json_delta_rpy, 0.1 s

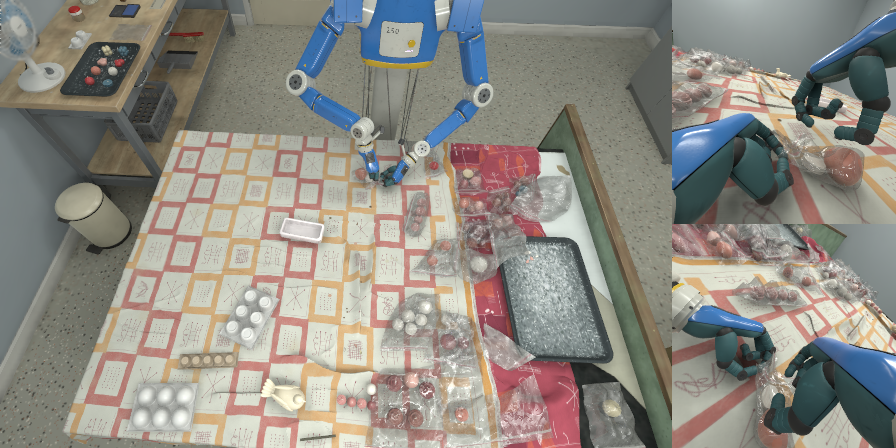R 484 -75 813, -27 1 -96, 91 34 -25, 17, tips 17 24 106, 17 69 107, 6 44 75. L 484 -41 759, 1 -84 -55, -100 -1 0, 0, tips 15 -43 105, 19 -54 108, 6 -45 63. Base. Camera 1497 -142 2072, -51 -4 -86, -7 100 -1

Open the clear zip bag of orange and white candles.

{"right": {"position": {"x": 1.4, "y": -10.9, "z": 9.3}, "rotation": {"roll": 2.5, "pitch": -1.9, "yaw": 1.2}}, "left": {"position": {"x": 0.2, "y": -0.1, "z": 12.1}, "rotation": {"roll": -0.9, "pitch": -2.0, "yaw": -0.5}}}
